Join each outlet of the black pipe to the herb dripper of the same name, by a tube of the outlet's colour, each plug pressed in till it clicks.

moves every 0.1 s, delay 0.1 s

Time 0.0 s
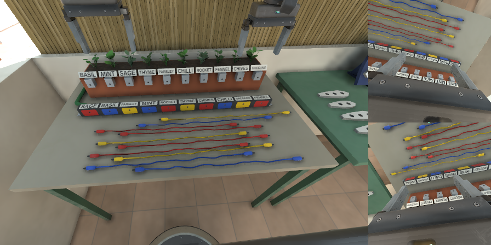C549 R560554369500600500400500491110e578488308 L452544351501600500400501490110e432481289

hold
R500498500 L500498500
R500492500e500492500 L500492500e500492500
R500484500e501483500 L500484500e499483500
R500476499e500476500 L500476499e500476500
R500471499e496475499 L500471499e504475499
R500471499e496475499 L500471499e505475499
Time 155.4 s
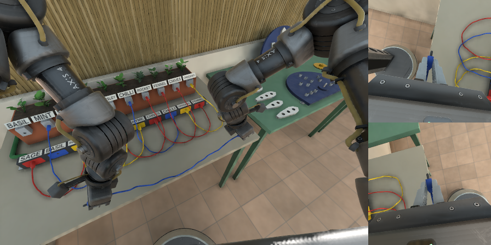C549 R560625341543588522545500411013e572520327 L433625278457588479456500590013e436511312

R501500500 L502500499
R500500500
hold
hold
hold
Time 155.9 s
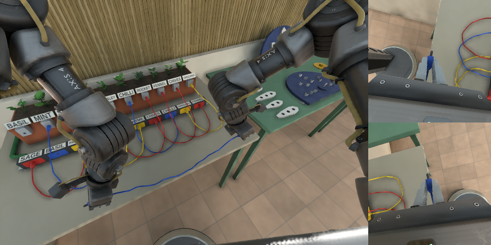C549 R560625342543588522545500411013e571520327 L433625278457588479456500590013e436511312

hold
B500500501
B502500507
B506500517
R500500500 B510500530
R498500502 L498500501e512491495 B514501541
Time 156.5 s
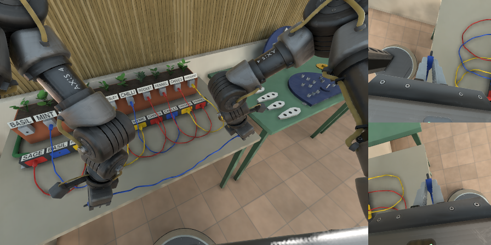C549 R560625342543588522545500411013e571520328 L433625278457588479456500590013e435511312

Le514490495 B518501552
L498500500 B521501560
R499500500500499500500 Le504497498 B523501566
B526502574
Le505496498 B527502578
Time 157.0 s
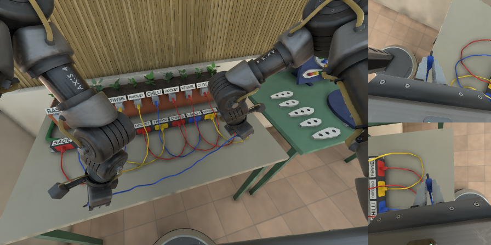C549 R560625342543588522545500411013e568520331 L433625278457588479456500590013e437509310

B528502581
B528502581
B528502581
B527502579
B526502574
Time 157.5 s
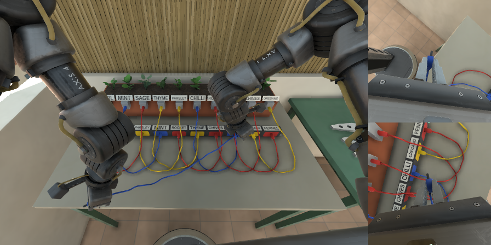C549 R560625342543588522545500411013e571520327 L433625278457588479456500590013e441508310

B524502568
B521501560
B517501551
Le496502501 B514501540
B510501530
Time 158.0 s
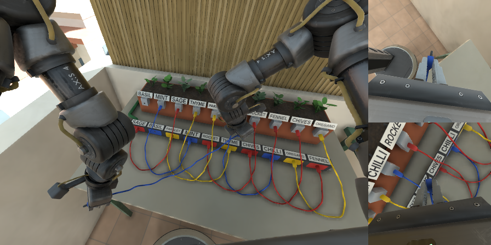C549 R560625341543588522545500411013e572520327 L433625278457588479456500590013e442508309

Le492504503 B506501518
R502500499
L502499499e488508505
R502500498
hold
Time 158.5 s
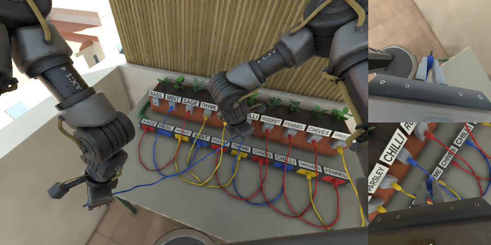C549 R560625342543588522545500411013e572520327 L433625278457588479456500590013e438510311

hold
hold
hold
L500500500
hold
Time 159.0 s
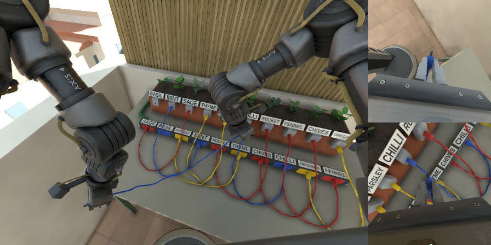C549 R560625341543588522545500411013e572520327 L433625278457588479456500590013e437511311

hold
B500500500
R499500500 L500500501500501500500
R497500500500499500500 L501500503500503500500e501502501
R494500500501498500500 L501500507501507500500e501505502
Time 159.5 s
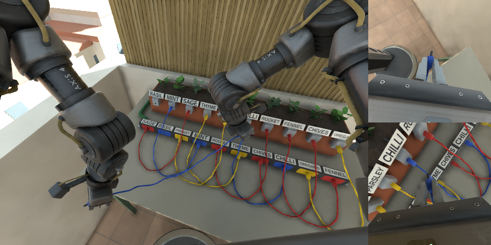C549 R560625341543588522546500411013e572520327 L433625278457588479456500590013e437511312

R491501500501497501500 L502500513502512501500e502509504
R487501501502496501500 L502500518503516501500e502512505
R483501502502494502500 L503500521503519501500e505511505
R479502502503493502500 L503500522503520501500
R475502501503492502500 L504500522503520501500
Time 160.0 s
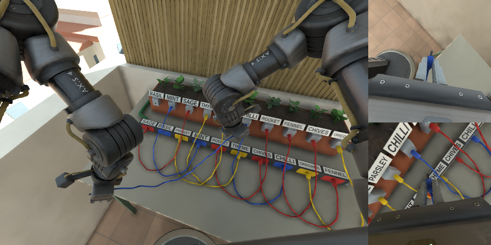C549 R554625342539588527552503415013e568520328 L434625286452588493479497598013e437515313

R473502501503491502500 L504500522503521500500
R472502501503491502500 L504500522503521500500
R472503502503491503500 L504499522503520500500
R472503502503491503500 L505500522504520500500
R472502502504491503500 L505500522504520499500
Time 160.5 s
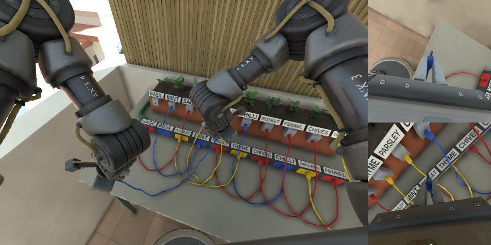C549 R541627343531587537564510424013e559522328 L436625297453587514514492599013e443516314

R472502502504491503500 L505500521503520499500e502500500
R472502501503490503500 L505499521503520499500e502495499
R472502501502490503500 L505499522503520499500e501495498
R472503501503491503500 L506500522503520498500e494498499
R472503502503491504500 L507500522503520498500
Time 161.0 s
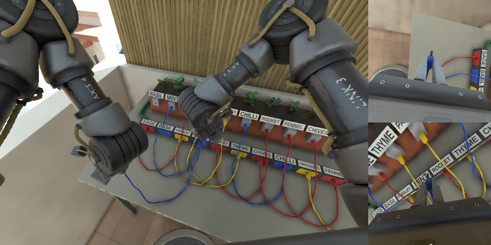C549 R528628344521587545574516434013e551524328 L438625307462587532543487589013e445516313

R471502501503491504500e486502498 L506500521503520498500
R471501501502491504500e488501498 L506500521502520498500
R472502501502491503500 L507500520502520498500
R472502501502491503500 L507500520502520498500
R472502501502491504500 L507500520502520497500
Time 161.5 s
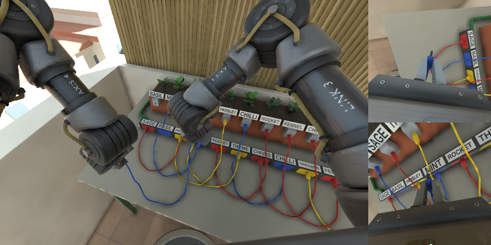C549 R514629344509585551582523447013e545526327 L442625318478586545570482569013e433517314

R472502501502490504500 L507500520502520497500
R471502501502490504500 L507500519502521497500
R471502501502491504500 L508500519501521497500e429529487
R471502500502491504500 L507500519501520497500
R471503500502492503500 L506500519501520497500
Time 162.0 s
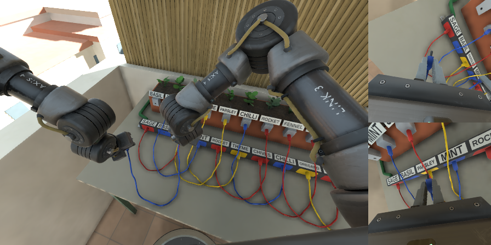C549 R500630345495584555587530462013e541529327 L445625327499586552589477540013e405525311

R471505500501493503500e489506498 L507500518501521496500
R472506502e485508497 L508499518501521496500
R473508502e486517499 L508499518501521496500
R475511503e488525501 L508499517500521497500
R478516504e489528501 L508500517500521497500
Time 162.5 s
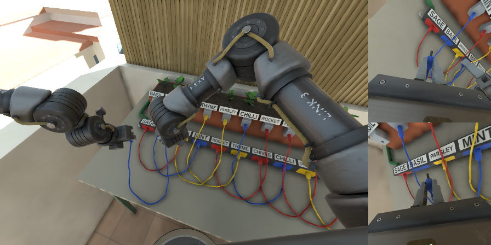C549 R484633346487583555589534470013e536534327 L449625338523584549596471504013e378538300

R482520506e492530501 L509500518500521496500
R487524506e495533502 L509500521500520496500
R492526506e498530502 L509500529499517497500
R494526507e500528502 L511500539499513498500
R496527508e502528502 L512501549
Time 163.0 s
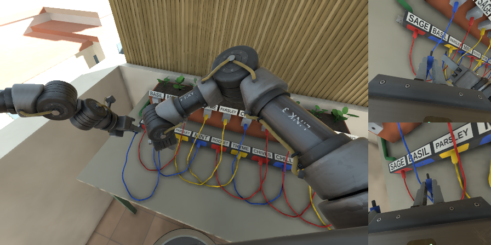C549 R477643348487582555589534470013e532548327 L452625348541583539591466476013e372543296

R494525508e503531500 L511503555
R490520508e499524499 L508508557
R486513507 L504513555
R485507506 L499520551
R486503504e493510496 L496522544
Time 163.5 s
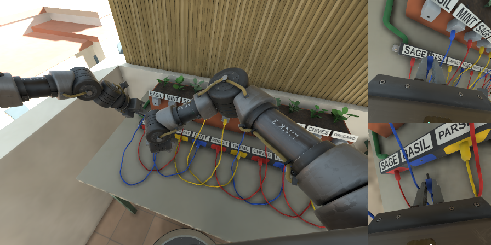C549 R472654353487582555589534470013e531561326 L456629376544583535589465471013e386547307

R490501503e498510498 L495520532
R494501502e499510498 L497514520
R497500501 L498507509501500501500
hold
hold
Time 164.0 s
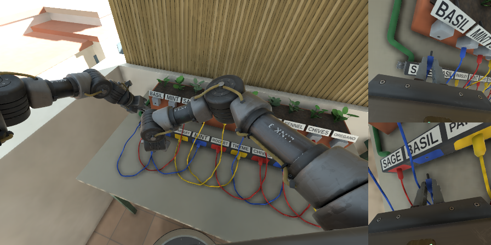C549 R468655354487582555589534470013e529565325 L455636388544583536589466470013e397554312

hold
hold
hold
hold
R499499500
hold
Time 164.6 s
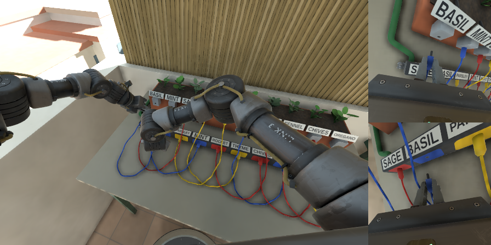C549 R468655354487582555589534470013e529565325 L455636388543583536589466470013e397554312

hold
hold
R506500506 L507500507
R511500512 L512499513500499500500
R514500516 L514499516
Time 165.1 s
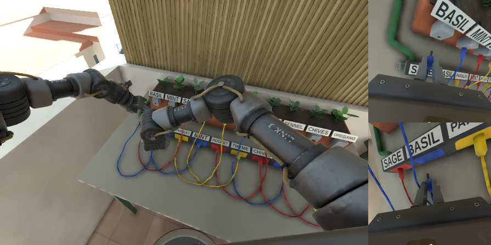C549 R469655355487582555589534470013e530565325 L456636389544582536589466470013e398554313

R512500515 L512500514
R507500513 L508500512
R504499511 L504499512
R503499511 L502499512
R504500512 L504500512
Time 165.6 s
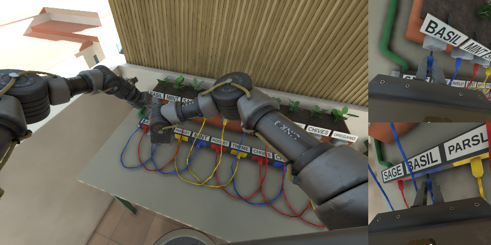C549 R473655361487582555589534470013e534564327 L460636395543583536589466471013e407556316

R505500513 L504500512
R505500515501500500500 L504500513
R505500515 L504500513
R505500516 L504500513
R505501516 L504500512
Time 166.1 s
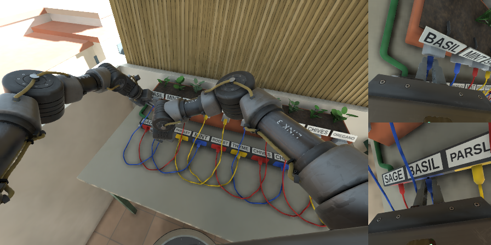C548 R474655365486584553589534471013e537564329 L462636401543583535589466471013e415557320

R505501515 L504500511
R503501509 L503500507
R502500504 L502500504
R501500502 L501500501
R500500500 L500500499
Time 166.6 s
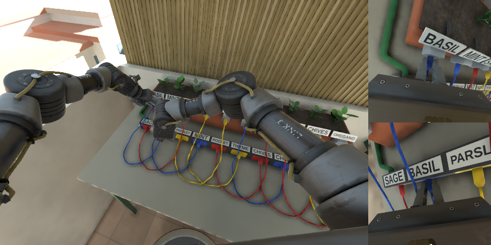C548 R475655366486583554589534471013e537564329 L462636400543583535589466471013e414557319

R500500499 L500500499
hold
hold
R500500500 L500500499
hold
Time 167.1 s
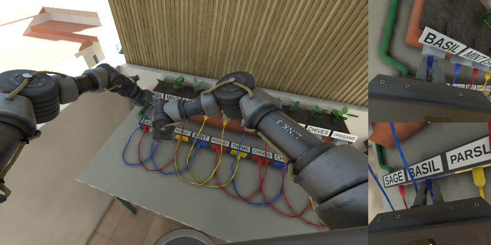C549 R474655365487582555589534471013e536564328 L461636399543583536589466471013e412557317

R500500500500500500516 L500500499499500500516
L500500500
R500500501 L500500500500500500500
L500499500
R502496499 L500497499
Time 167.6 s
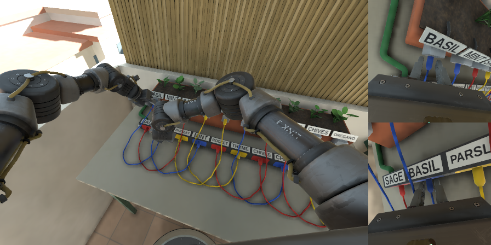C549 R474655365487582555589534471029e536564328 L461636400543583536589466471029e412557318

R503489497 L498492498
R504478494e505482504 L495486494
R505467491e506473505 L492480489
R507459487 L490477482
R510455482 L487475474
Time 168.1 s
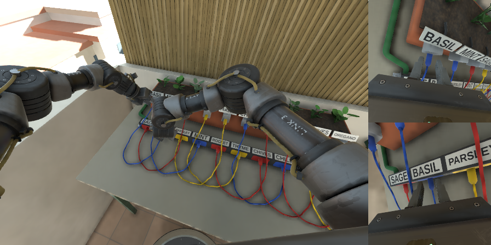C549 R476647363486582555589534471029e538558329 L460631397543583536590466471029e407553316

R513458475500500500540 L488478467499500500540
R516462468500500500540e504461499 L489482463500500500540
R518470461500500500540e495453494 L490486460500501500540
R520478457500500499540e486451489 L490489459500501500540
R520486455499500499540e480456485 L491490461499500499540
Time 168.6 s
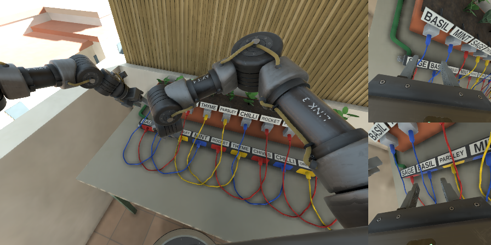C549 R482628350486582556589535471059e541540329 L454622381543583537590466471061e389544308

R520489457499500499537e480465485 L492492465499500500535
R517491464e482473486 L494494473
R513494473e482478486 L496495481
R508497484e485483488 L498498489
hold
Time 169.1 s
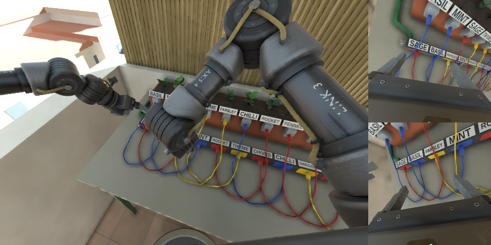C549 R491622331486582555589535471110e532523323 L450618366543583536590466471110e378541300

hold
hold
hold
hold
hold
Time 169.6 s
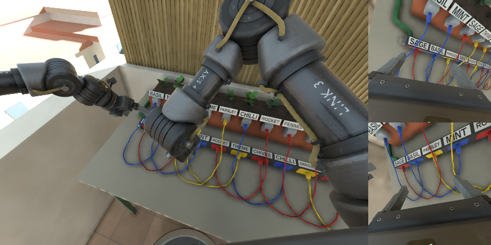C549 R492622329487582555589534471110e530521321 L450618365543583536590466471110e377541299

hold
hold
hold
hold
hold
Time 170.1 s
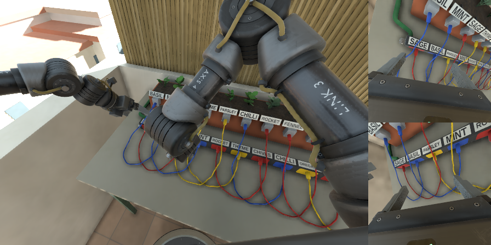C549 R492622329487582555589534471110e530521321 L450618365543583536589466471110e377541300

hold
hold
hold
hold
hold
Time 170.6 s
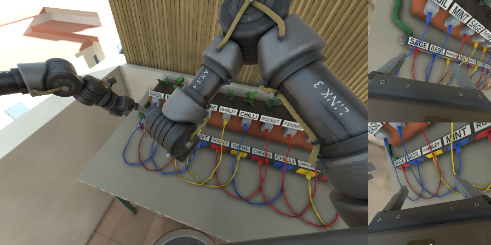C549 R492622329487582555589534471110e530521321 L450618365543583536589466471110e377541300

done
